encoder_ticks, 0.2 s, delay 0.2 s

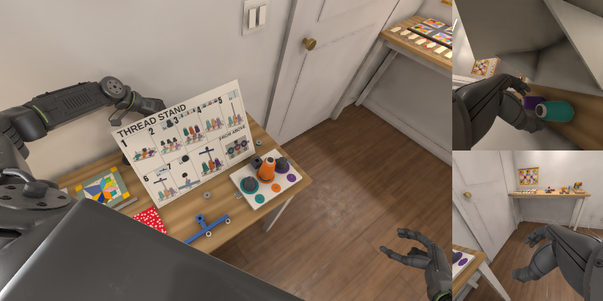R joints -35 13 27 134 43 -52 38, 360 -301 179, 40 56 -72, 81 -59 0, 55, tips 13 6 104, 20 73 105, 5 73 105, -9 34 56, -18 33 50. L joints 31 72 -50 77 118 -45 -96, 499 446 141, 31 12 -94, -38 93 0, 60, tips 13 -3 105, 20 -76 106, 5 -76 106, -8 -34 56, -18 -33 50. Torso joints 848. Base. Head 23 56. Camera 117 29 706, 52 22 -83, 39 -92 0
1650,2194,2353,3576,2532,1455,2479,55,13,6,104,20,73,105,5,73,105,-9,34,56,-18,33,50,2400,2865,1481,2924,3389,1541,954,60,13,-3,105,20,-76,106,5,-76,106,-8,-34,56,-18,-33,50,848,0,0,2048,2308,2684

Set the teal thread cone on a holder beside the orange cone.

1650,2193,2353,3576,2532,1455,2479,54,13,6,104,20,74,105,5,73,105,-9,34,55,-18,33,50,2396,2863,1481,2922,3388,1544,951,60,13,-3,105,20,-76,106,5,-76,106,-8,-34,56,-18,-33,49,848,0,0,2048,2308,2684
